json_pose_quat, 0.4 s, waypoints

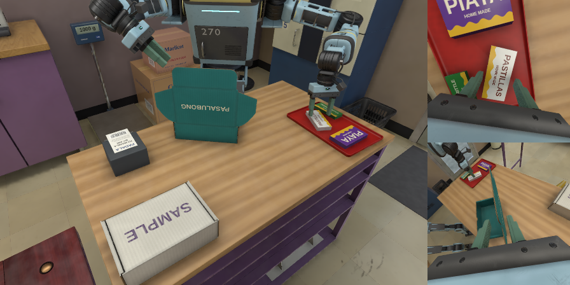R 682 -125 318, -1 71 -70, 100 -1 -2, 35. L 493 448 48, 17 3 -98, 21 -98 0, 66. Base. Camera 1449 122 624, -77 -9 -63, -12 99 0
{"right": {"position": [0.682, -0.125, 0.318], "rotation": [0.278, -0.658, -0.647, -0.267], "gripper": 0.035}, "left": {"position": [0.493, 0.448, 0.048], "rotation": [0.007, -0.991, -0.105, -0.087], "gripper": 0.066}, "base": [0.000, 0.000, 0.000]}

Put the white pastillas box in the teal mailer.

{"right": {"position": [0.681, -0.126, 0.318]}, "left": {"position": [0.495, 0.450, 0.041], "rotation": [0.008, -0.990, -0.109, -0.087]}}
